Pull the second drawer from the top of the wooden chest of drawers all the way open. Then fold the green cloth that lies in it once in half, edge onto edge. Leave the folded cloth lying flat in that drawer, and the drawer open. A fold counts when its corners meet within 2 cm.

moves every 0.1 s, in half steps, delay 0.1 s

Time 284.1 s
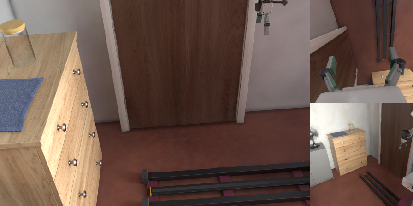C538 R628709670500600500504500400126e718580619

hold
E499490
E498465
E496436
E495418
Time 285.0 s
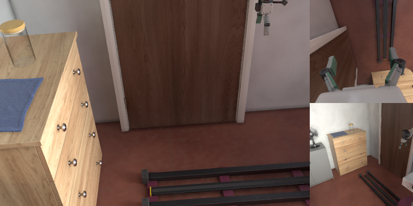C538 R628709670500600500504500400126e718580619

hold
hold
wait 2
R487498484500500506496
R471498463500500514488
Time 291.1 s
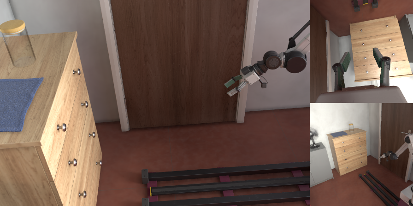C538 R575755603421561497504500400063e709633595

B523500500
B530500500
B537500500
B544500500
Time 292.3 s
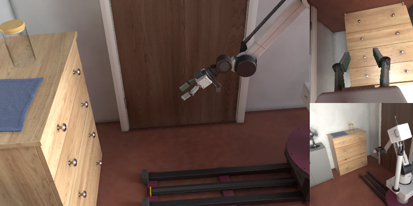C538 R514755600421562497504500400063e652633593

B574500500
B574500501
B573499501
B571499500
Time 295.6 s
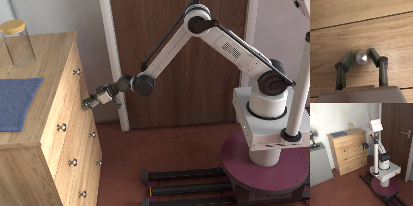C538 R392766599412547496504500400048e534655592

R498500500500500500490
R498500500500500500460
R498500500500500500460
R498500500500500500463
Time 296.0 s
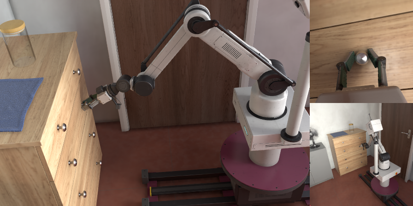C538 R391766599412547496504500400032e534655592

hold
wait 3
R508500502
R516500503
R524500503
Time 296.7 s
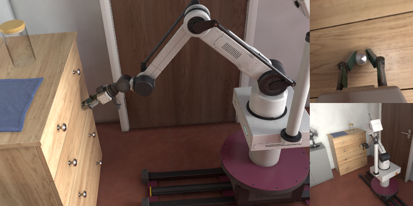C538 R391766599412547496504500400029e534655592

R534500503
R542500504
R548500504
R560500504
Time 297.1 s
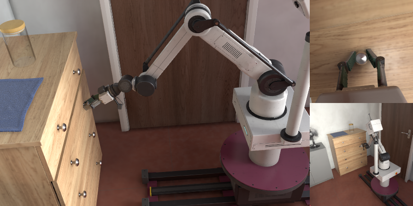C538 R394766599412547496504500400029e535654592

R576500505
R600500506
R620500507500500496500
R636502507500500492500
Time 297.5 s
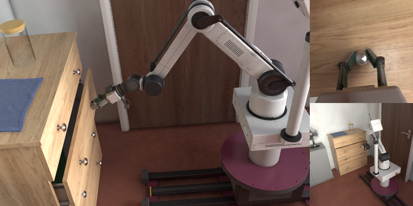C538 R405766599411546496504500400029e538650592

R644502508501500486500
R648502508501500482500
R648502508501500480500
R650504508501500478500
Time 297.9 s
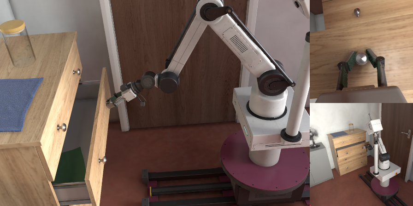C538 R426766600415552496504500400029e547642592

R650504508501500478500
R650504508501500478500
R648504508501500478500
R644504508501500480500
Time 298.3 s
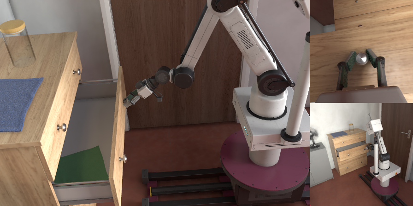C538 R445766601420560497504500400029e559634593

R636504507501500480500
R620502507501502484500
R602502506501502486500
R582502505500502490500
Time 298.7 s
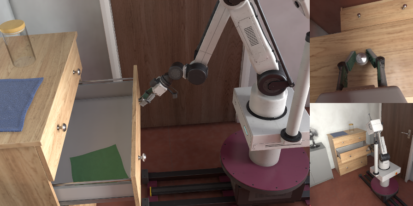C538 R467767602427569497504500400029e570627592

R568502505500500492500
R558502504
R552502504
R540502504500500496500
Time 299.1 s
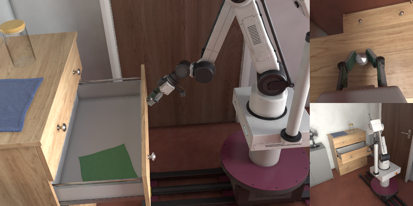C538 R476767602430571497504500400029e576624592

hold
hold
hold
R518500503500500498520
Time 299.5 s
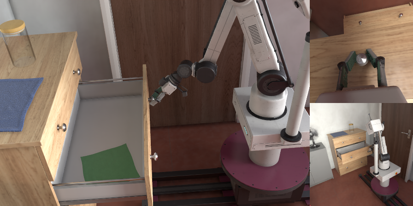C538 R479767602430572497504500400030e577624592

hold
hold
hold
R500496500
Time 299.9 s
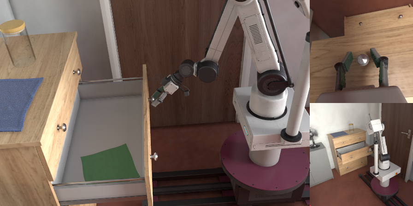C538 R481767603431572497504500400050e578623592

R504476498
R510450496
R511418486502498496500
R507394474502496490500
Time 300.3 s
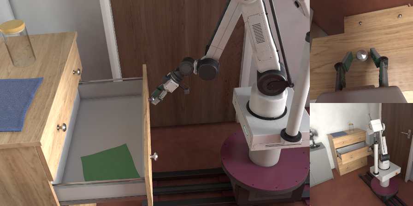C538 R482762602431572497504500400050e583622591

R500378460503494482500
R496372450505492478500
R490374442505492476500
R483380433505490476504
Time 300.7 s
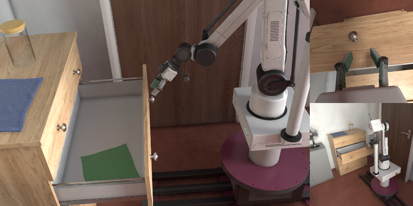C538 R482743596439579496508501400050e608616584

R469404417505490474500
R454432400505490474507
R438470388505490476500
R430500383503490476504
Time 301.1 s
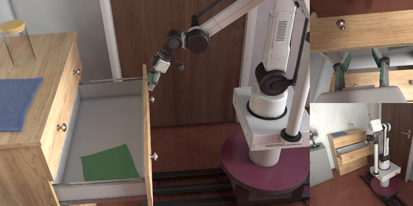C538 R477728582452588496513503401059e618615583

R426520383503492478500
R427528381503492478505
R427530381503492478500
R427532381503492478504
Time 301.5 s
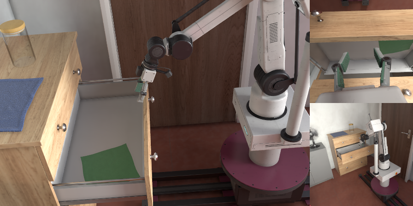C538 R465730563464593496518503402068e601617580

R426532383503492478500
R426532383503492478505
R426532383503492478500
R428536385503490478503
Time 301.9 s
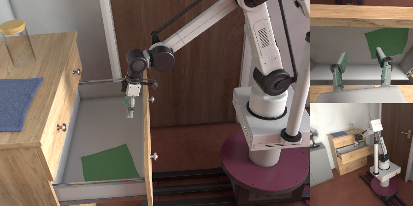C538 R453735544477597497523503403077e581622574

R430544387503492480500
R436554389503492480500
R440568396503494482500
R446580402503494484500
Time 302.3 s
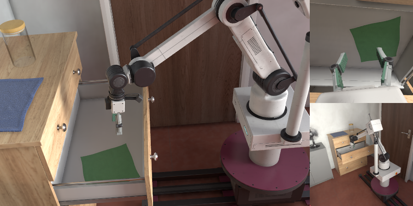C538 R442743525489599499528502404080e562633564

R452588408501494486500
R457590416501494486500
R467576431500496488500
R474558449500496492500
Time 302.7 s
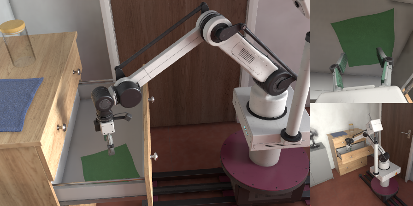C538 R434757510497600500531501405080e546647554

R485534469500498496500
hold
hold
hold
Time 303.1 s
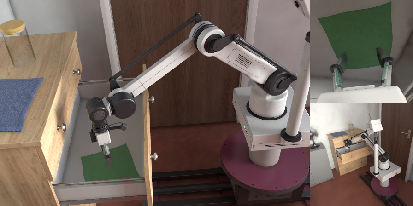C538 R431763505500600500532500405080e540655550

hold
R500520502
R500542502
R500562502
R502568500
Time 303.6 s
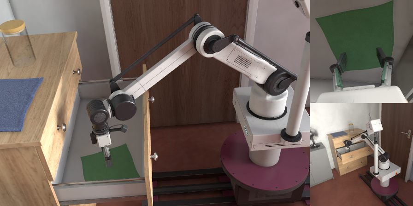C538 R431767505500600500532500405079e539656549

R502560500500498500500
R502550500
R500540500
R498534500500502500500
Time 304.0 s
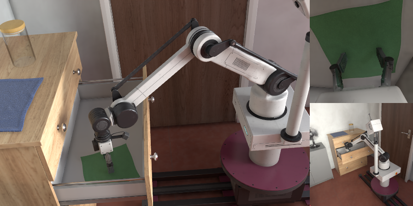C538 R432776505500600500533500406080e537660548

R494524504500508500500
R488512508500514500500
R479506515500524500500
R473506519500532500500
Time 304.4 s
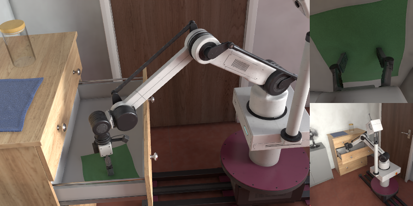C538 R431779505500600500529500404080e535662548

R469506523500538500500
R467504525500540500500
R467504527500540500500
R469504525500538500500
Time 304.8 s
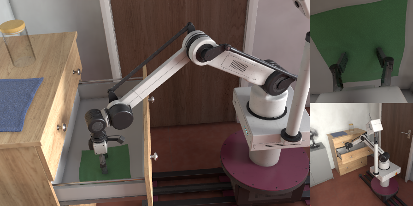C538 R426779509500600500508500400079e533665549

R473506519500532500500
R479506515500524500500
hold
hold
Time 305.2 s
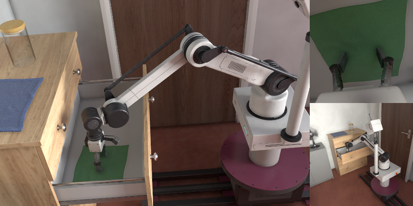C538 R422779512500600499491499400079e530667551

hold
hold
R500486500
R504468494500502500490
R519452473500502496490
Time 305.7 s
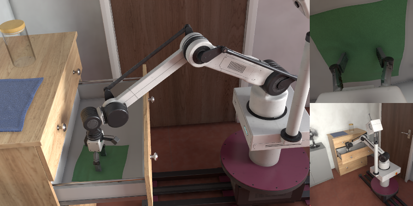C538 R421779512500600499490499401079e530668551

R538446447500500492463
R555450422498500488500
R568454407499500486473
R572466401499500484500
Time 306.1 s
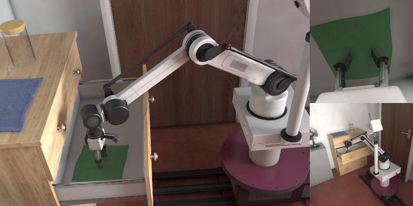C538 R426771505504600499489500401047e533664549

R572478401499500486495
R559490418498500488500
R544494438498500492500
R525498463
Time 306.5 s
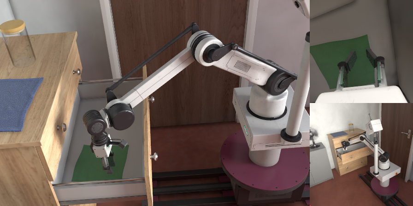C538 R438767490511599499489500401029e538662543

R513498482
hold
hold
hold
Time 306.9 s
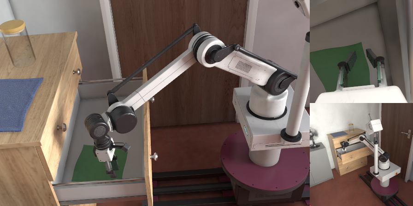C538 R441766485513599498489500401029e539662541

R506516502
R512532504
R516546507
R516550507502500498500
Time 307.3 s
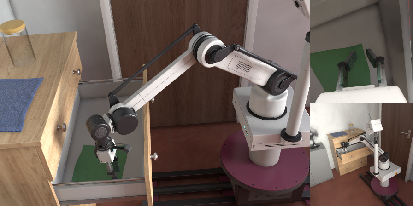C538 R442769485513599498489500401029e538662541

R512546506
R510540504
R506532502500500500500
R504528500
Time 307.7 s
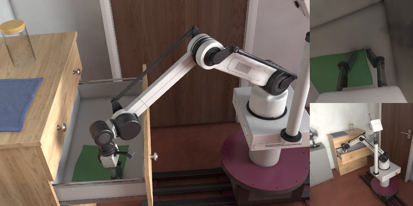C538 R444777486514599499489500401029e537664540

R500520500
hold
hold
R500508502
R500508506500500500495
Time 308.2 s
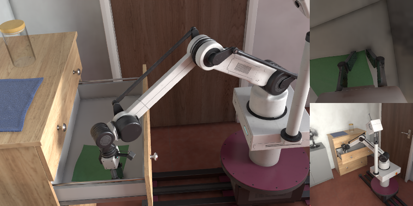C538 R445779486514599499489500401029e537665540

R500508508
R502508510500500500489
R502508510
R502508512500500498493
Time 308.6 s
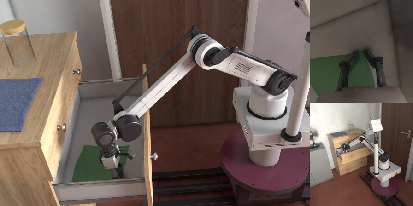C538 R445779487514599499489500401018e537664540

R502508512
R500506512500500498493
R500506512500500500493
R500506510
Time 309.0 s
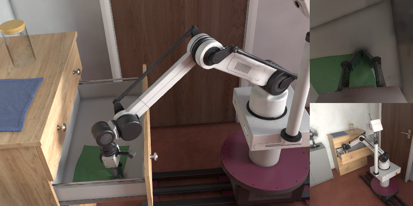C538 R445779489514599499489500401004e537664541

hold
hold
R500506504
hold
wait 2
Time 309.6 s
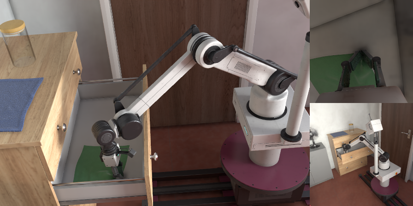C538 R445779490514599498489500401004e537663541

R500494502
R500484504
R498476504500494500500
R498466504500486498500
R494450506500476496500
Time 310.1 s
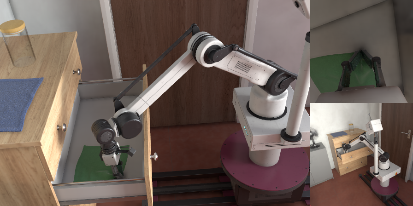C538 R445777490514599499490500401004e538662542

R491432514500470494500
R481416529500474492500
R472412547500482490500
R467420567500490490500
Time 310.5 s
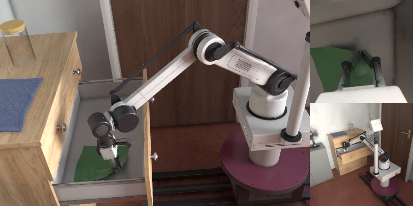C538 R444767492517599501504500400004e539660543

R471434581500494490500
R499458590500498488500
R529478589500500488500
R545492578500502488500
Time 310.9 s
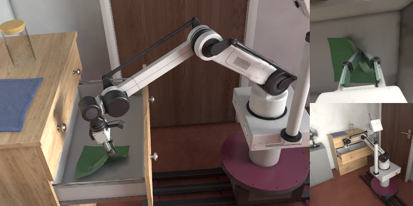C538 R439756504522597502509500400004e538659549

R544498560502502492500
R529502537502502494500
hold
hold
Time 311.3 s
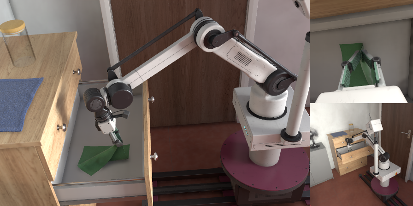C538 R446755515527596502508500400004e541653554

hold
hold
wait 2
R500508510500506502500
R501516520500514504500
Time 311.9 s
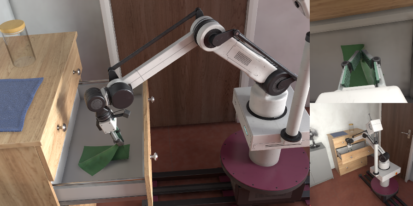C538 R446755516528596502508500400004e541653554

R503528536502526508500
R504538544502534510500
R504544552502538512500
R506546554501540514500
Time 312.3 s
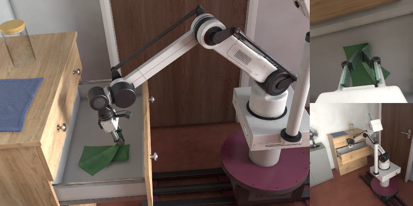C538 R447759521525597500496501400004e542651557

R506542554501540514500
R504540550502538512500
R502532542502530510500
R503524532502522506500
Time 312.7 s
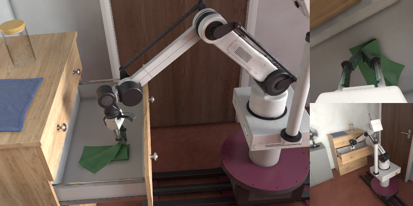C538 R447765528518598496476500403004e544647562

R501514518502514504500
hold
R500502504
hold
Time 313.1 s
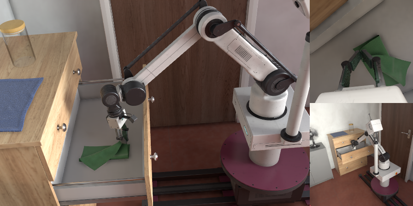C538 R448769533513599495464500407004e544647563

hold
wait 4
R500508502498500494500
R500516506494500488500
R498524508493500482500
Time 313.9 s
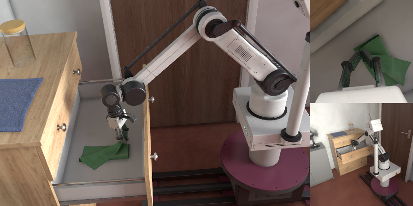C538 R448769534514599495463500407004e544647563

R500528510491500480500
R500532510493500480500
R500534510493500484511
R500526508496500488500
